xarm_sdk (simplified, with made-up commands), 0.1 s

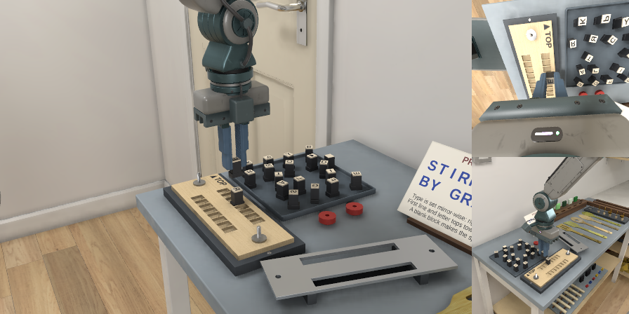R 542 44 90, -1 1 -100, 99 11 0, 14. Base. Camera 283 -721 440, 30 87 -39, 94 -34 -5
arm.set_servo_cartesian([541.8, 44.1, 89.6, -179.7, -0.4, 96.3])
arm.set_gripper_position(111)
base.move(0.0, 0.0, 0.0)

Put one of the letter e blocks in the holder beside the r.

arm.set_servo_cartesian([533.4, 41.7, 84.3, -179.4, -0.4, 96.8])
arm.set_gripper_position(3)
